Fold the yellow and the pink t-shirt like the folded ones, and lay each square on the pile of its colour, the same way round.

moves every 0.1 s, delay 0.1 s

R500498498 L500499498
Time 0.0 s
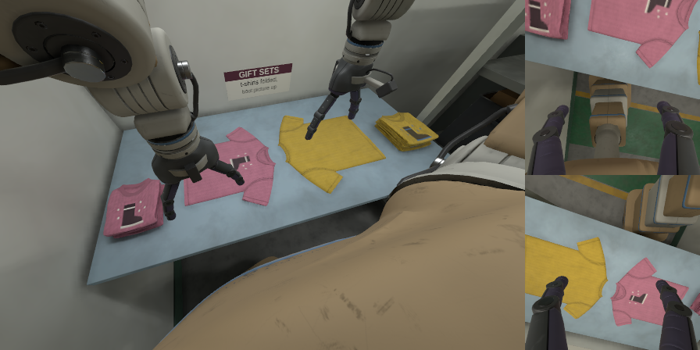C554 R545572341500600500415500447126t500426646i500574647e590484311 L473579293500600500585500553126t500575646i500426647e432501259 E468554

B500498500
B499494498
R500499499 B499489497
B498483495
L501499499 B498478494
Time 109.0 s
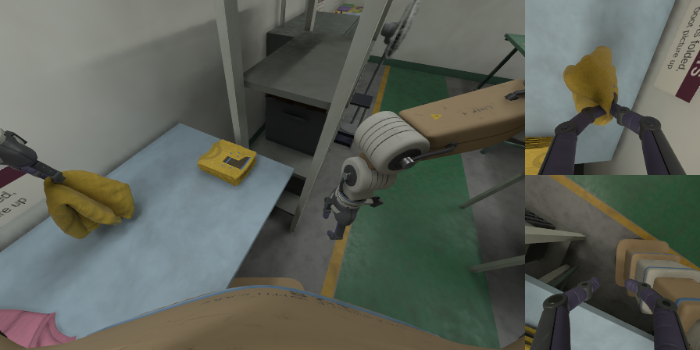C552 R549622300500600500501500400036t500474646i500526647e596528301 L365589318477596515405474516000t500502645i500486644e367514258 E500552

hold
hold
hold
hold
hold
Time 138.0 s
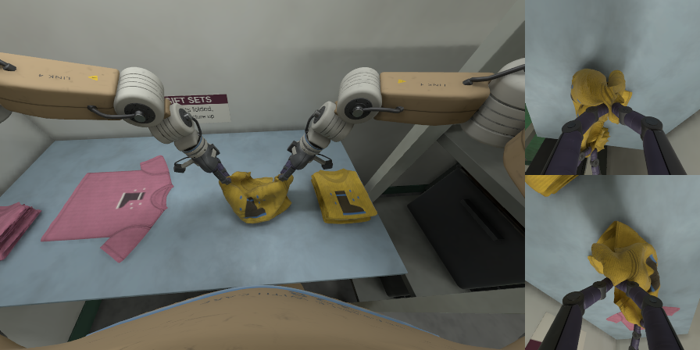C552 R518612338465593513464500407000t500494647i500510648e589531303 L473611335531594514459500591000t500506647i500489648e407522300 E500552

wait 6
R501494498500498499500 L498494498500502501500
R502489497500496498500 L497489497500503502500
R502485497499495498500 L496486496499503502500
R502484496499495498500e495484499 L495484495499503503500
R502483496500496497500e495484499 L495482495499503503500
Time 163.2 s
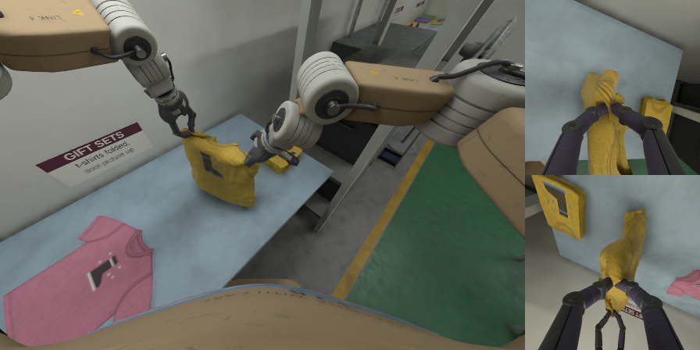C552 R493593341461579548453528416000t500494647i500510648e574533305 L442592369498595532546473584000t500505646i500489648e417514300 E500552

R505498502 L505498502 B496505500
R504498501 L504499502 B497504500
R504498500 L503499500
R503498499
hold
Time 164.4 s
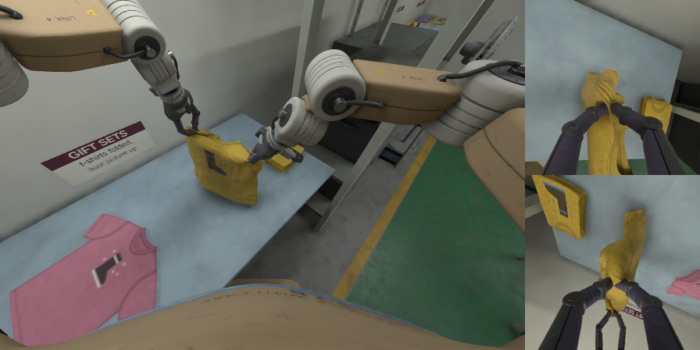C552 R495593343461579548453528416000t500494647i500510648e576533305 L443593371498595532546473584000t500505646i500489648e419515301 E500552

R494511487 L494511487
R491516482 L490516482
R489519478 L488519479
R488521476 L488521477
R488524475 L488523475
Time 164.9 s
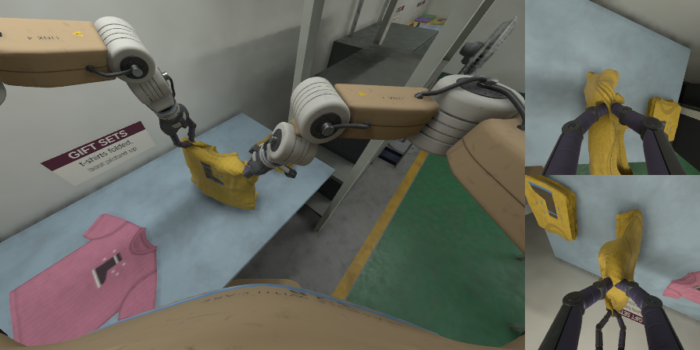C552 R490602334461579548454528416000t500494647i500510648e570539305 L439602362498595532546472584000t500505646i500489648e408518299 E500552

R487525474 L487525474
R487526472 L486527473
R486527472 L486527473
R486527472 L486527473
R488525474 L487525474
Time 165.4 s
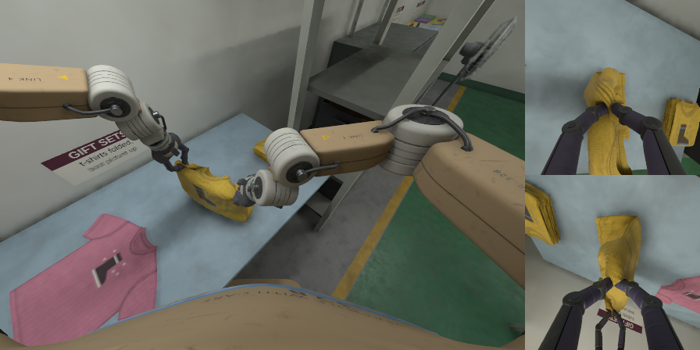C552 R482617320461579548453528416000t500494647i500510648e560550304 L431617349498595532546472584000t500505646i500489648e396526295 E500552

R489524474 L487524475
R489522476 L488522477
R489521478 L489520479
R491518481 L491517481
R494513484 L493514485
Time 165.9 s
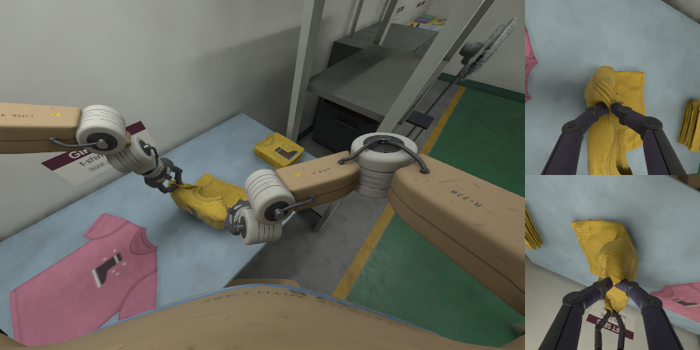C552 R477628310461579548453528416000t500494647i500510648e553558300 L425628338498595532546472584000t500505646i500489648e389532292 E500552

R497506490 L497507491
hold
hold
R502499499
hold
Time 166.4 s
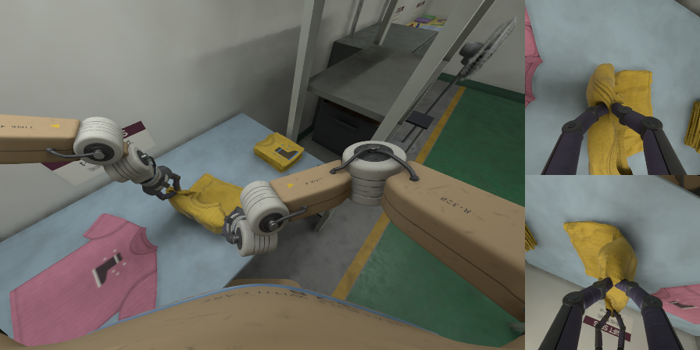C552 R475631307461579548453528416000t500494647i500510648e550561298 L424631335498595532546473584000t500505646i500489648e386534290 E500552

hold
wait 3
R502498498 L501498500
Le502498501
R502498499e499496501
hold
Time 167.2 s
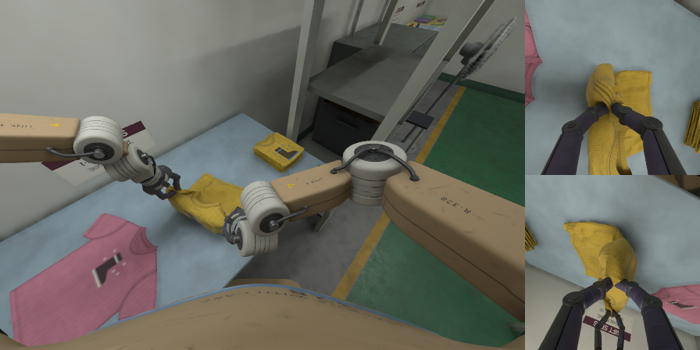C552 R475631307461579548453528416000t500494647i500510648e550561298 L424631336498595532546472584000t500505646i500489648e387534290 E500552

hold
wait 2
R502498499 L502498499 B499501500
R503498500 L503498500 B498502500
R504498501 L504498502 B497503500
R506499502 L505498503 B497504500
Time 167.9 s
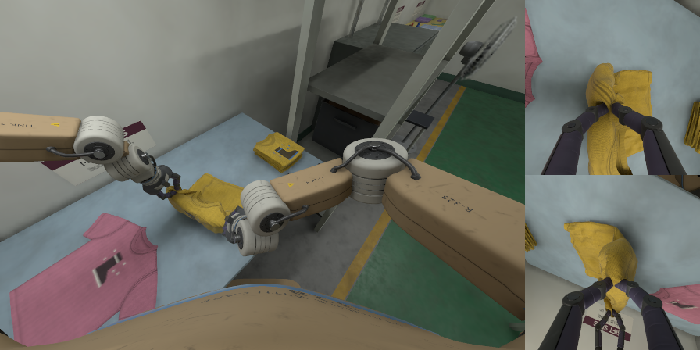C552 R476631307461579548453528416000t500494647i500510648e550560299 L424631336498595532546473584000t500505646i500489648e387533290 E500552

R507499504 L506498504 B496505500
R508498505 L507499505 B494506500
R509498505 L508499505 B493507500
R510498506 L509498506 B492508500
R510499507 L511498507 B491509501
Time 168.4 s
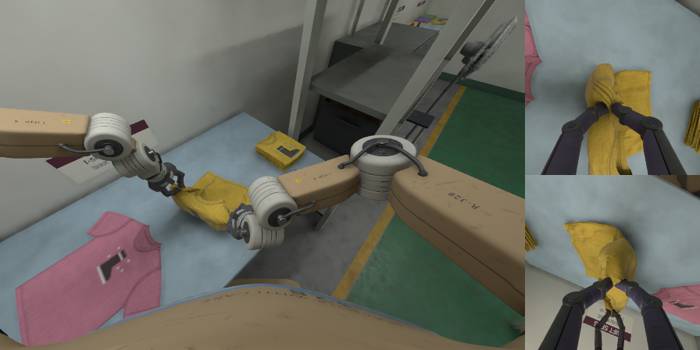C552 R479631310461579548453528416000t500494647i500510648e554559300 L427631339498595532546473584000t500505646i500489648e390534293 E500552

R511499508 L511498508 B491510501
R512498507 L511498508 B491511500
R513498509 L512498510 B490512500
R513498510 L513498510 B489512500
R513498510 L513498509 B489512500
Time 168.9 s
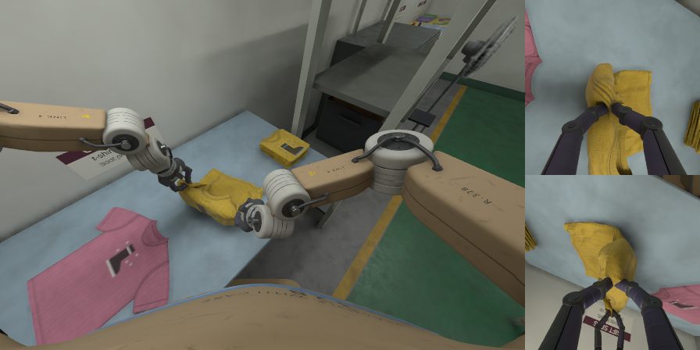C552 R485631315461579548453528416000t500494647i500510648e562557302 L433631344498595532546473584000t500505646i500489648e397534297 E500552

R514498510 L514498510 B488512500
R514499509 L514498511 B488512501
R514499509 L513498510 B489512501
R514498510500501500500 L513498510 B489512500
R514498511 L513498511 B489513500
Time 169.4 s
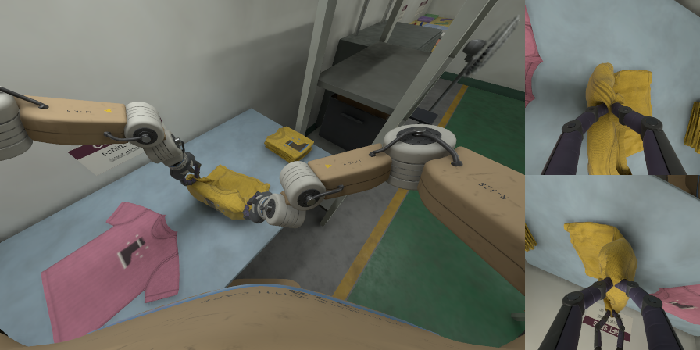C552 R491631321461579548453528416000t500494647i500510648e570555303 L440631350498595532546473584000t500505646i500489648e405535300 E500552

R512498509 L512498509 B489512500
R512499509 L512498509501501500500 B489511500
R512499508e512494501 L512498509 B490511500
R512498508 L512498508 B491511501
R511498508 L510499508 B491510501
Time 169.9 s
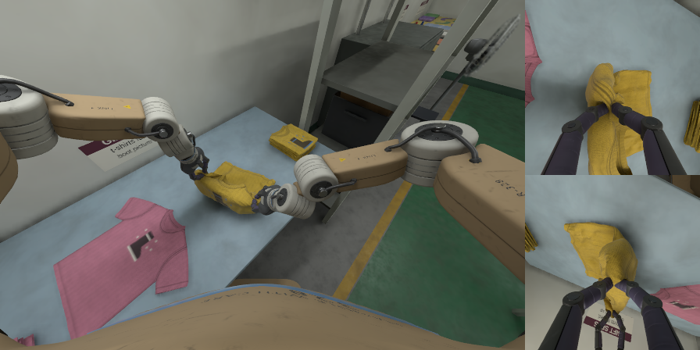C552 R497631326461579548453528416000t500494647i500510648e575554304 L445631355498595532547472584000t500505646i500489648e411536303 E500552

R510499507 L509499507 B492509500
R509498505 L509498505 B493508500
R508498504 L508498505 B494507500
R507499504 L506498504 B494505500
R506499503 L505498503 B495504500
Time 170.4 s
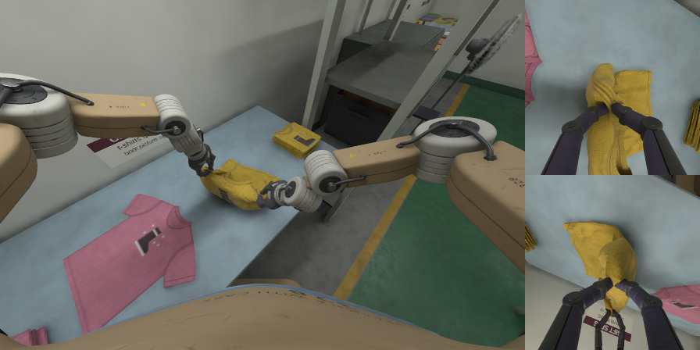C552 R501631330461579548453528416000t500494647i500510648e580553303 L450631359498595532547472584000t500505646i500489648e417537304 E500552

R504498501 L504498501 B497504500
R503498501 L502498501
L501499500 B499501500
hold
hold
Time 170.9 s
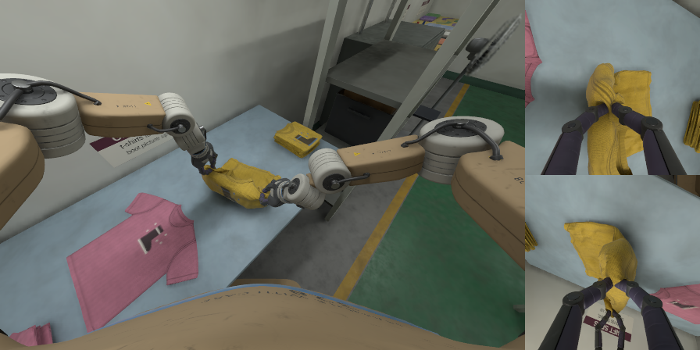C552 R503631332461579548453528416000t500494647i500510648e582552303 L452631361498595532547472584000t500505646i500489648e419538305 E500552

hold
hold
hold
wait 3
R495510490 L495510490
R490522481501500500500 L490522481501500500500
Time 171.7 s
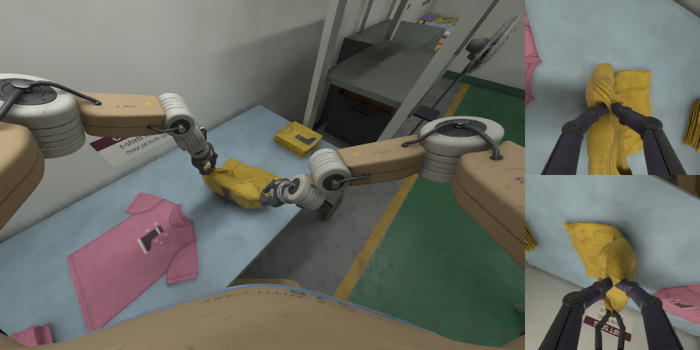C552 R503631332461579548453528416000t500494647i500510648e582552303 L452631361498595533547472584000t500505646i500489648e419538305 E500552

R488527477501500499500 L487527477
R489524478501500499500 L487524478
R489523478 L488523479501500499500
R490521479501499500500 L489521480
R490520480 L489520480
